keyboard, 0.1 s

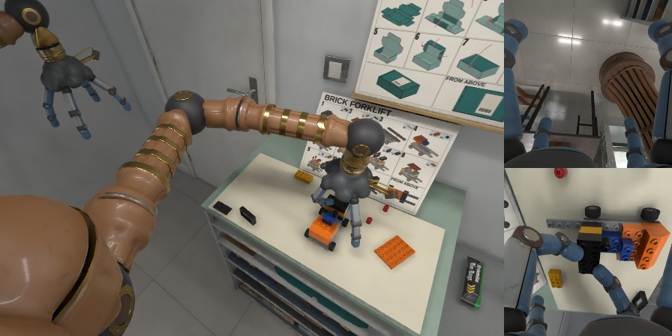R 202 642 463, -2 99 14, -99 1 -15, 26, tips 0 -22 161, 131 0 168, 1 23 161, -132 0 168. L -551 413 689, 0 100 0, 96 0 29, 195, tips 0 110 179, 110 0 179, 0 -110 179, -110 0 179. Base. Camera 748, -6 71 70, 100 9 0

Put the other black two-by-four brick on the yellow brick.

R> f1 x15
